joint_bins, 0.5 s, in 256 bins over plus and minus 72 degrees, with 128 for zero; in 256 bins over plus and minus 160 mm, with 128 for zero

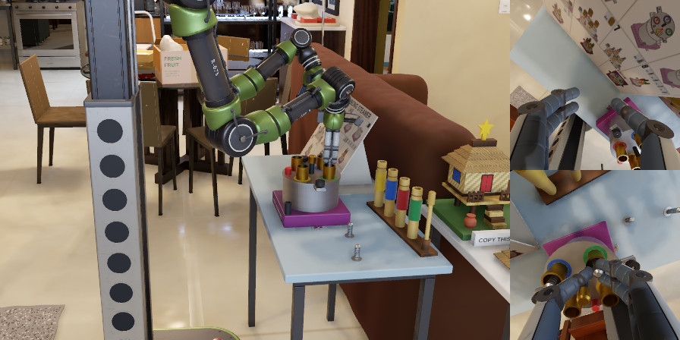R joints -27 11 100 28 -87 135, 482 42 952, -4 -5 -100, -20 -98 6, 3, tips 0 -10 146, 12 10 146, -12 11 147. L joints 27 8 114 39 -104 123, 490 359 1010, 0 1 -100, 70 -72 -1, 45, tips 0 32 146, 12 -30 147, -12 -31 147. Torso joints 709. Base. Camera 103 -1559 1501, 9 94 -34, 100 -9 1

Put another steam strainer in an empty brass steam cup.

128 128 127 128 129 127 0 128 128 128 128 128 128 128 128 128 128 128 128 128 128 128 92 128 128 128 128 128 128 128 128 128 128 128 128 128
